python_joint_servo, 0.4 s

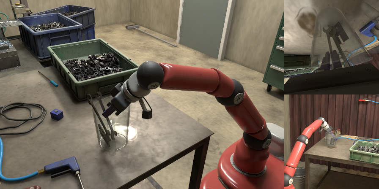R joints 11 34 1 40 -30 79 48, 688 -230 885, 33 -56 -76, 86 50 0, 11. Torso joints 193. Camera 1005 372 1359, -52 -68 -51, -80 60 2
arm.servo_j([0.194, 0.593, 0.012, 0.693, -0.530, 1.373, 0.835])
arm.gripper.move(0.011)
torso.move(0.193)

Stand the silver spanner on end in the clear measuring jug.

arm.servo_j([0.194, 0.593, 0.012, 0.691, -0.530, 1.375, 0.834])
arm.gripper.move(0.026)
